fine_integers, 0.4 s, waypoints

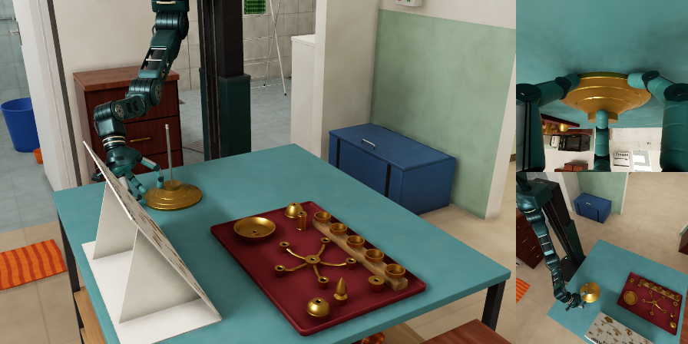R 405 506 27, -48 23 -85, -73 -63 25, 63, tips 0 -40 152, 39 22 152, -29 17 151. Base. Camera 849 1824 677, -48 -78 -40, -85 53 -1
40499,50595,2722,26882,-13436,-8704,6291,0,-4045,15224,3897,2250,15153,-2930,1691,15102,0,0,0

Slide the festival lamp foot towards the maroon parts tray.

37657,51755,1992,26639,-13492,-9063,6119,0,-3901,15256,3123,1765,15329,-3592,2069,15312,-41,0,24
